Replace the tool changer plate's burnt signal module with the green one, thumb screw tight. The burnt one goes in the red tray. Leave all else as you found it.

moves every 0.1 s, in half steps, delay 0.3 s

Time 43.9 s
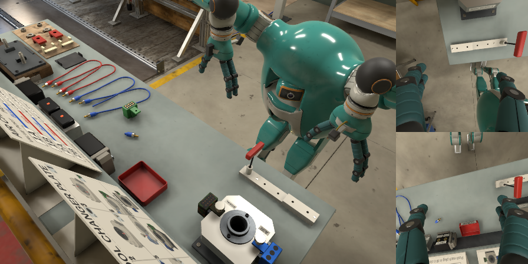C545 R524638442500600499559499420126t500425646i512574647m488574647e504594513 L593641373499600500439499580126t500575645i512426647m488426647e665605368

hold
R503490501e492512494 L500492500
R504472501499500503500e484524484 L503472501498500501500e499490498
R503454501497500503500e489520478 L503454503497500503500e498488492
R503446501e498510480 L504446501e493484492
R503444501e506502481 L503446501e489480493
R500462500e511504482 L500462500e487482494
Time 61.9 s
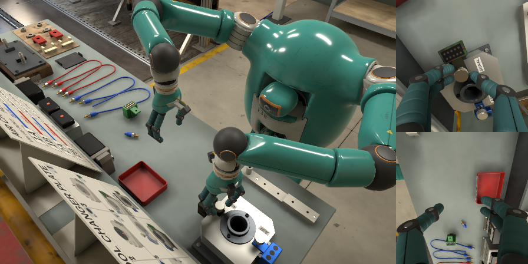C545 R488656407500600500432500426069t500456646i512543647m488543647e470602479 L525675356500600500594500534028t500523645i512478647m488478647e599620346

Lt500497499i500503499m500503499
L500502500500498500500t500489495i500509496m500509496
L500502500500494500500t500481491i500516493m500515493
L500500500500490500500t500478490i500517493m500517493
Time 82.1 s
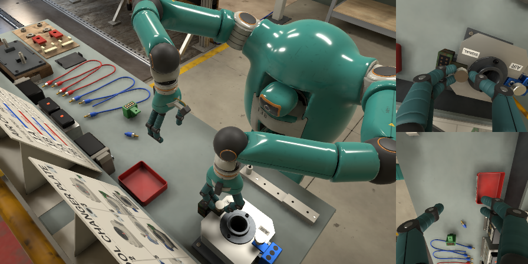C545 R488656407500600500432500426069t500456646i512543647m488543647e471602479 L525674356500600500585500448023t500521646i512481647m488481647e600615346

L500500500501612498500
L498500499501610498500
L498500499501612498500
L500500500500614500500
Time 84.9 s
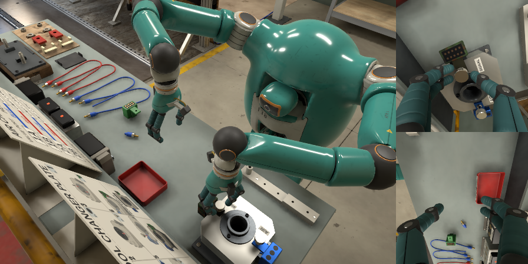C545 R488656407500600500432500426069t500456646i512543647m488543647e471602479 L525674356500600500593500536030t500524646i512477647m488476647e599620346

Lt500494500i500507500m500506500
Lt500494500i500507500m500506500
L500500500500498500500t500500499i500502499m500506499
Lt500495498i500505498m500504499
L500502500500498500500t500485494i500512495m500510496
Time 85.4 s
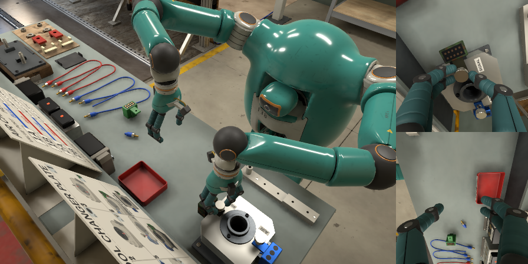C545 R488656407500600500432500426069t500456646i512543647m488543647e471602479 L525674356500600500593500536021t500520646i512482647m488481647e599620346

L500500500500494500500t500477490i500517493m500515493
L500500500500490500500t500482493i500514495m500512495
L500500500500478500500
L500500500500460500500
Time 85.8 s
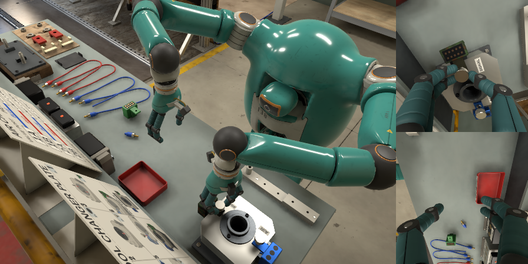C545 R488656407500600500432500426069t500456646i512543647m488543647e471602479 L525674356500600500593500537018t500519646i512484647m488484647e599620346

L500500500500430500500
L500500500499406502500
L500500500499396502500
L500500500499392502500
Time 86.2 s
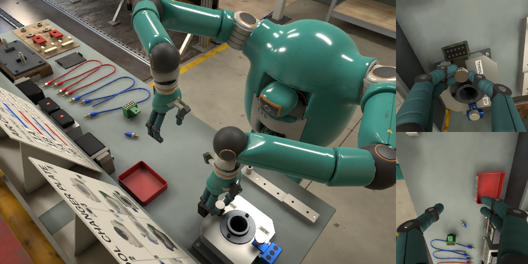C545 R488656407500600500432500426069t500456646i512543647m488543647e471602479 L525674356500600500585500553016t500518645i512484647m488484646e599620346

L501500498499390502500
L501500498499390502500t500481492i500516494m500514495
L501500498499390502500t500479491i500518493m500515494
L501500498499390502500t500477489i500519492m500517493e502492501
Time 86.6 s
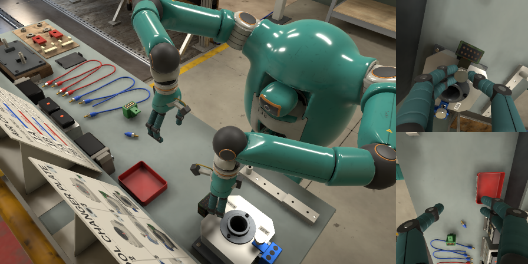C545 R488656407500600500432500426069t500456646i512543647m488543647e471602479 L525674357500600500527500596016t500518645i512484647m488484646e599620346

L501500498500390503500
L503500500500390503500
L503500500500390500500
L503500500500392500500
